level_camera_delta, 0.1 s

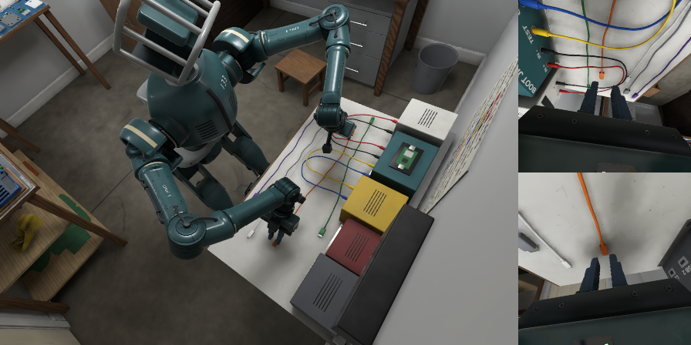R -95 941 279, -27 89 -38, 82 0 -57, 19. L 151 853 616, 28 89 37, -81 1 59, 24. Base. Camera 982, -14 86 48, 99 15 0

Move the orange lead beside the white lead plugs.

R501505500 L500500500 B500500500
